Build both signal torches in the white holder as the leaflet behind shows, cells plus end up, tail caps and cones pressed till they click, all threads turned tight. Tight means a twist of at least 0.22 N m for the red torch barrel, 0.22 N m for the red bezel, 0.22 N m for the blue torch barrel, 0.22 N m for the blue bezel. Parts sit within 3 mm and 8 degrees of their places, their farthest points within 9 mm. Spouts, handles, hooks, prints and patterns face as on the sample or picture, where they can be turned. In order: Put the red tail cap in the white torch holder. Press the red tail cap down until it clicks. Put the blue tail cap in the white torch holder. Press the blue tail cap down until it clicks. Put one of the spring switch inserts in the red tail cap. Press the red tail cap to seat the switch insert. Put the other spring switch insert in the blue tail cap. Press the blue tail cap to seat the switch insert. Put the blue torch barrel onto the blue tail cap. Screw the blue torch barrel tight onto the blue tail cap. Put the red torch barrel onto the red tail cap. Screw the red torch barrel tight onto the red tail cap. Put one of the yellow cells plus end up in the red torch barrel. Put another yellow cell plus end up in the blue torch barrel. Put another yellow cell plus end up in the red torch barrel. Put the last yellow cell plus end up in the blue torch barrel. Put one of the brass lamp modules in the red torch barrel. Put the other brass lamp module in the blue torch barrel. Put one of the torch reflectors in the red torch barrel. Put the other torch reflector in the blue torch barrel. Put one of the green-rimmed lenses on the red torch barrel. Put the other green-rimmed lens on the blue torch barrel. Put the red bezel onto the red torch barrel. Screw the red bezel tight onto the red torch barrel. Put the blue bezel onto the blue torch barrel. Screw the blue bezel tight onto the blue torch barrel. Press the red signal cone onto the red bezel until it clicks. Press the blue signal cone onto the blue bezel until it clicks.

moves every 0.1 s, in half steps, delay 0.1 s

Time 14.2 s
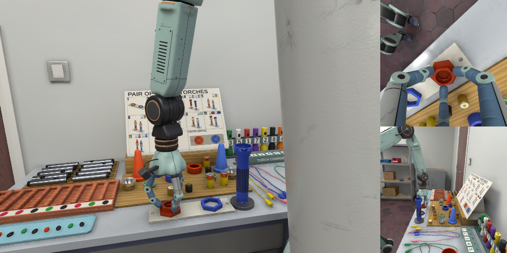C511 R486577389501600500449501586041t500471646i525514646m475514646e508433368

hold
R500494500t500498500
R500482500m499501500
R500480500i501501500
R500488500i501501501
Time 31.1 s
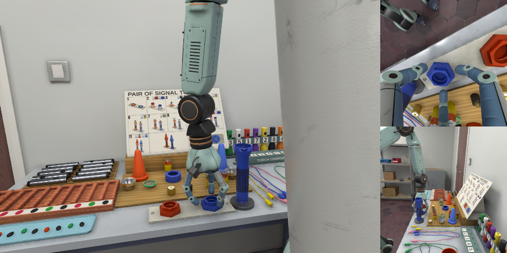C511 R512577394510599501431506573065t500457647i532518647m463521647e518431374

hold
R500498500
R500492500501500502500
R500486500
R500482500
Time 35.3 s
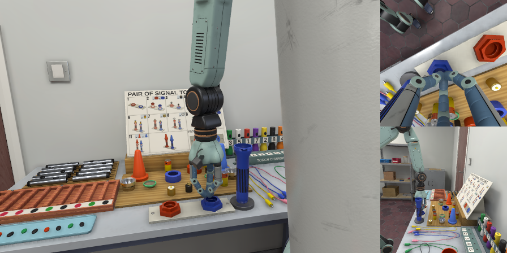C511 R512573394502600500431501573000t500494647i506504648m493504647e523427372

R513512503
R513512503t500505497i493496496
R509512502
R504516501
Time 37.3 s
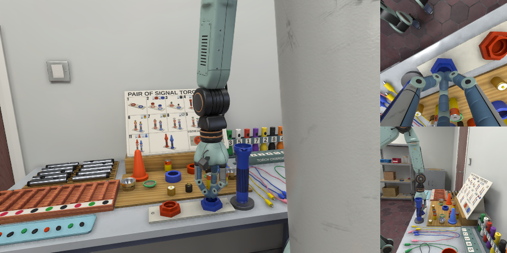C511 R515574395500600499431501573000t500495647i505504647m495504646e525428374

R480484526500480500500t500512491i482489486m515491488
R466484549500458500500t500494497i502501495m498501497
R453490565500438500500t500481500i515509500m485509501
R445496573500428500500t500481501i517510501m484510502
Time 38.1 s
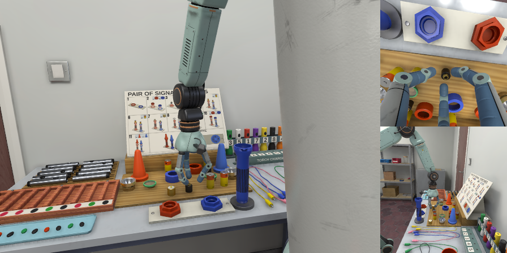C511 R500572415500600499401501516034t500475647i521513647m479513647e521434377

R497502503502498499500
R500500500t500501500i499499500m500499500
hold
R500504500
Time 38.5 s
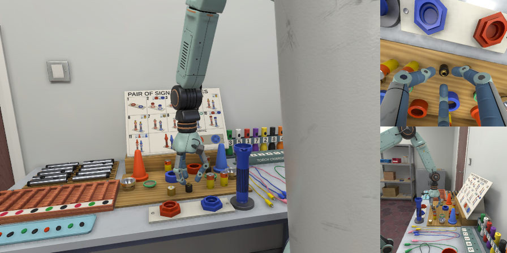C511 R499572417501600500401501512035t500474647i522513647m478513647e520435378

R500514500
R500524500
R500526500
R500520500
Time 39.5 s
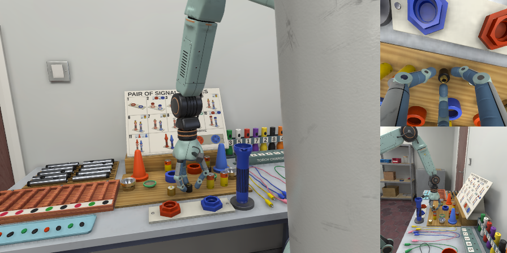C511 R499578417501600500401501512034t500475647i521512647m478512647e519440380

Rt500505500i495497500m505497500
Rt500505500i495497500m505497500
Rt500505500i495497500m505497500
Rt500505500i494497500m505497500
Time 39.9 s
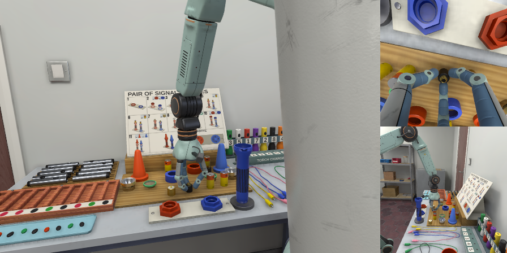C511 R499578417501600500401501512022t500481647i516509647m483509647e519440380

Rt500502499i496498498m504498498
Rt500505497i492495495m508496495
Rt500507496i490494494m510495494
hold
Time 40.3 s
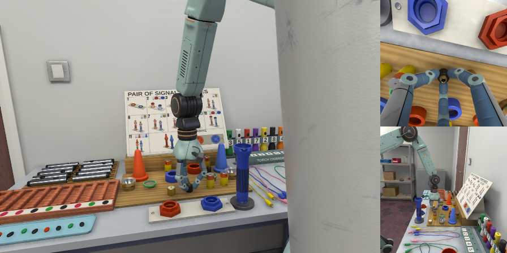C511 R499578417501600500401501512019t500482647i515508647m485508647e519440380

R499496498i491496495
R496486495t500506497
R491478482
R483478461
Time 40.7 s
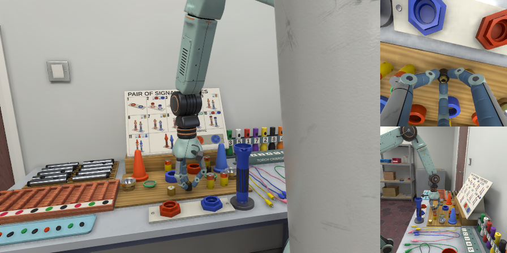C511 R498576416500600500401500512018t500483646i515508647m485508647e519438379

R475478440
R469480424500502500500
R465482418
R466488420498502501500
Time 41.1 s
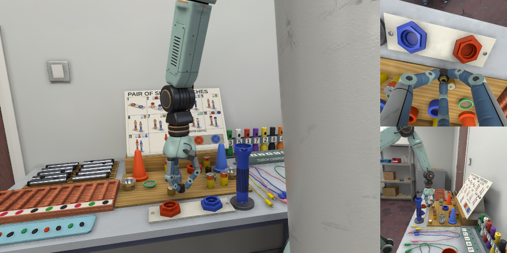C511 R492571402501600500401501513018t500483646i515508647m485508647e516432372

R472496435
R480504456
R489506476
R497504490
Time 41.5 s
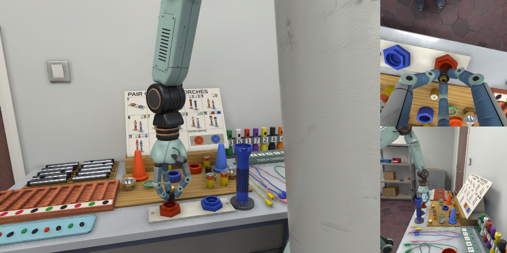C511 R487571390501600500401501513018t500483646i515508647m485508647e511428366

hold
hold
R498506501
R496512501
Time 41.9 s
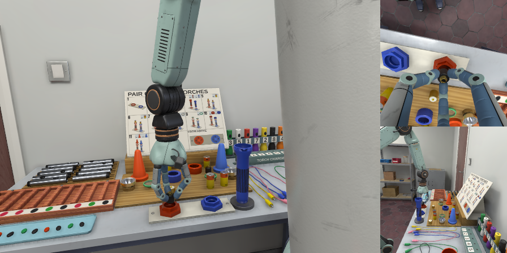C511 R487571389500600499401500513018t500483646i515508647m485508647e511428366

R496516501
R498516501
R500516500
R502514499
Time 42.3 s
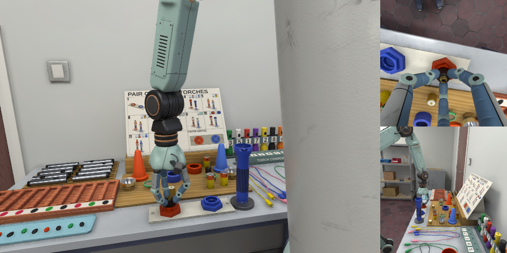C511 R486575389500600499401500513018t500483646i515508647m485508647e509431367

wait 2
Rt500504498i493496497m507496497
Rt500501499i498499499m502499499
Rt500499500i501501500m499501500
Rt500497500i503502500m497502500
Rt500495500i505503500m495503500
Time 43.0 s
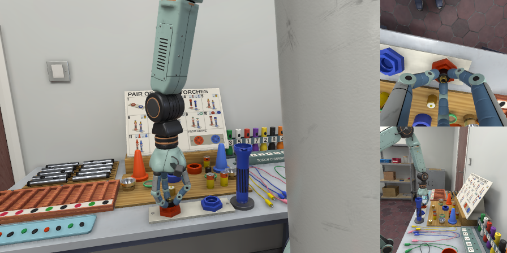C511 R486576389500600499401500513019t500482646i515508646m485508646e509432367

Rt500494500i506504500m494504500
Rt500493501i507504501m494504501
Rt500498501i506504501m494504501
Ri505503501
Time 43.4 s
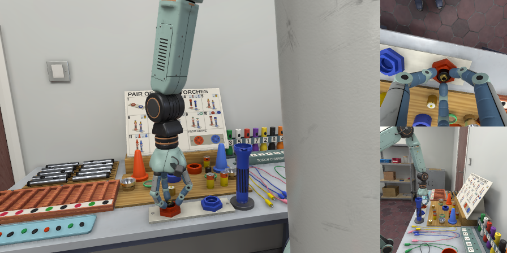C511 R486576389500600499401500513029t500476646i519511646m481511646e509432368

Rm495503501
Ri500500501m496503502
Ri498499500m497502502
Rm502499500
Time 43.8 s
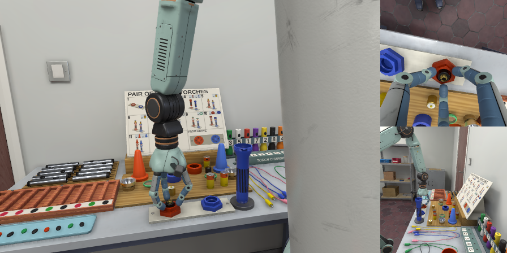C511 R486576389500600499401500513036t500476647i524514647m477513647e509432368

R500498500
R500484500
R501468502
R506458515m501499500
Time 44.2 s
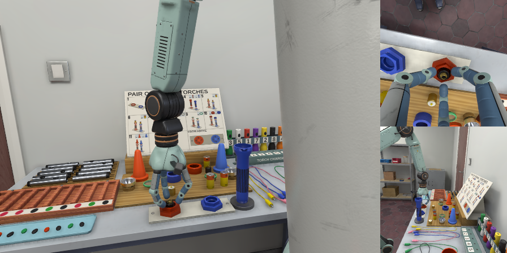C511 R486573389500600499401500513034t500476647i522513647m478513647e509431367

R515458531502500499500
R528466557
R536474579502498499500
R541482588503498497500
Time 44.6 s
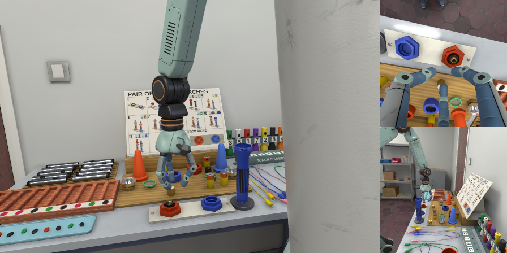C511 R491565399500600500401500513033t500476647i522513647m479512647e515426366

R543488590505498496500
R543494590507498496500
R543500590507498494500
R541502590505498495500
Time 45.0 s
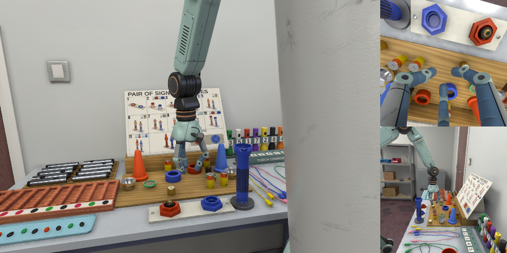C511 R500563419503600504401502511033t500476647i522513647m479512647e522428373

R541506590505498496500
R542510592
R543514588504498499500
R539522583502496499500
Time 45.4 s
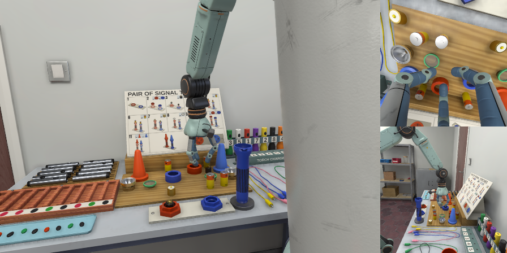C511 R509565439505600506401504510033t500476647i522513647m479512647e526435381

R535528573
R524530549
R512528528
R503516512
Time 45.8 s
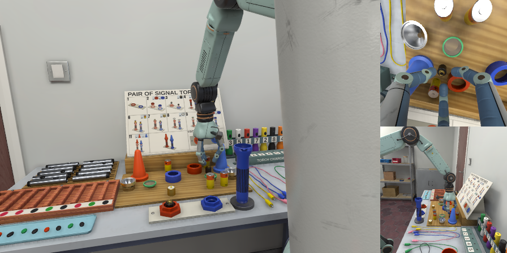C511 R516571452505600506400504509033t500476647i522513647m479512647e530446389

R501506502
hold
hold
R498510499
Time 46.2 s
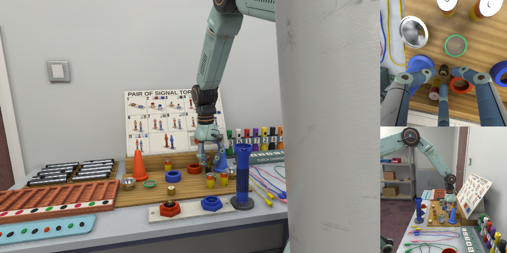C511 R516572453505600507400504509033t500476647i522513647m479512647e531448390

R498522499501500498500
R498524499
R500518500
R500514500
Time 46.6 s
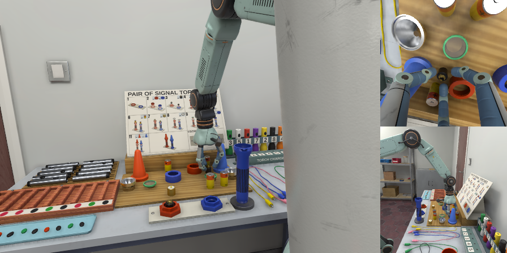C511 R516576453506600507401505509033t500476647i522513647m479512647e530451391

R500512500
hold
hold
hold
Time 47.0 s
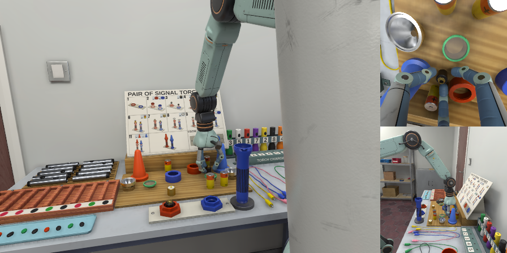C511 R516578453506600507401505509033t500476647i522513647m479512647e529452391

Rt500506500i496497500m505497500
hold
Rt500506500i496497500
Ri495498500
Rt500500499i495498500m500500499
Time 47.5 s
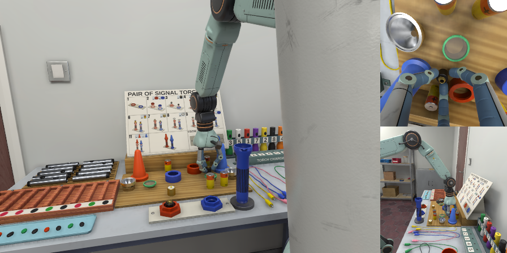C511 R516578453506600507401505509024t500481647i518510647m483510647e529452391

Ri495498500
Ri495497500
Ri495497500
Ri497498500
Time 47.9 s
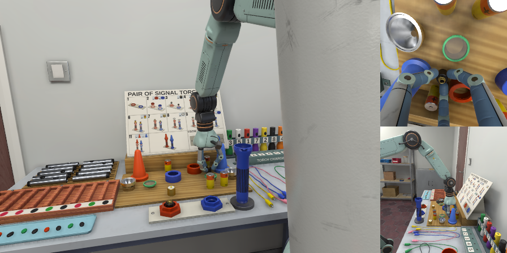C511 R516578453506600507401505509021t500480647i513508647m482511646e529452391

Rt500504499i496498498m504497499
Rt500505498i496497496m507496497
Rt500506498i495497496
R500494500i495497497
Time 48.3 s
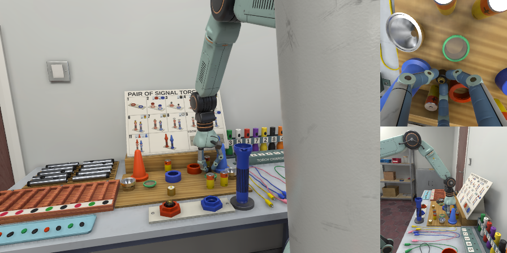C511 R516578453506600507401505509019t500481646i511507646m483510646e529452391

R499484498
R492476486
R479472468500498500500
R467474449498494501500
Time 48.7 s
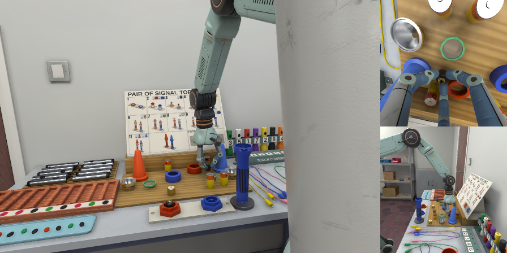C511 R515574451506600507400505509018t500481646i511507646m483510646e529449390

R459482434498492501500
R456494429500494500500
R457506433500494500500
R464516446
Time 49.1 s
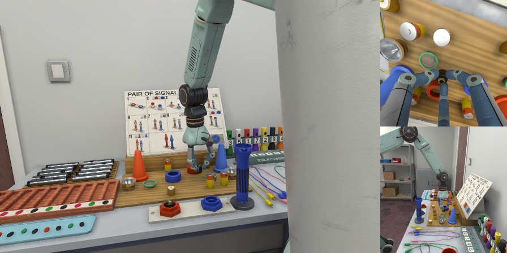C511 R506571436505600508400505504018t500482646i511507646m483510646e524441384

R478522465498498501500
R489522484
R496518495
R499514498i495498498m505495498
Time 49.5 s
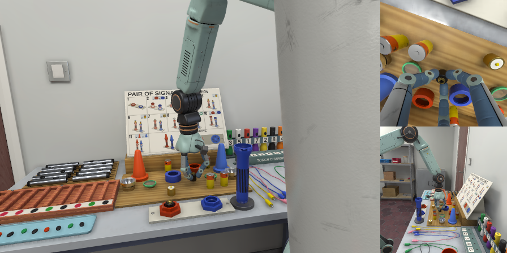C511 R501576430505600507400505502018t500482646i511507646m483510646e520441382

R500512500
R501508502
hold
hold
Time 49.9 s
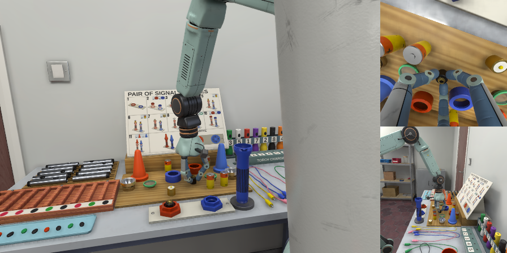C511 R501578430505600507400505502019t500482646i511507646m483510647e520443383

hold
Rt500502499i498499499m503498499
Rt500501500i499500500m501500500
Rt500498500i502501500m498501500
Rt500496500i504502500m496502500
Rt500491500i512507500m492504500
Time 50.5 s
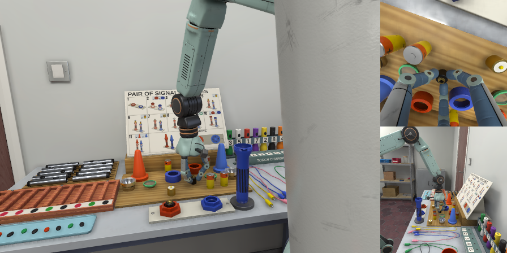C511 R501578430505600507400505502020t500481647i512508647m482511647e520443383

Ri511506500m494503500
Rt500496500m497501500
hold
Rm501500500
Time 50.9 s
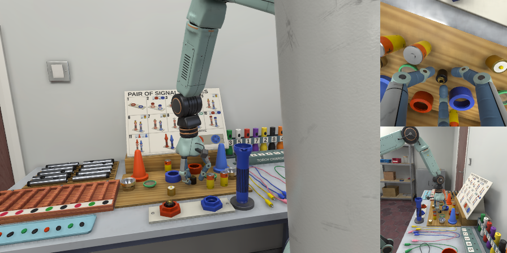C511 R501578430505600507400505502038t500472647i522513646m476514647e520443383

hold
hold
R502500501495500504500
R504500505491500507500
R502502508491498507500
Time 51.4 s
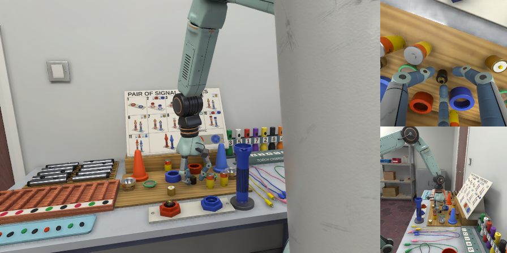C511 R502578430503600504400503502039t500473646i523514647m476514647e520443383

R502502508491500505500
R503500503
hold
hold
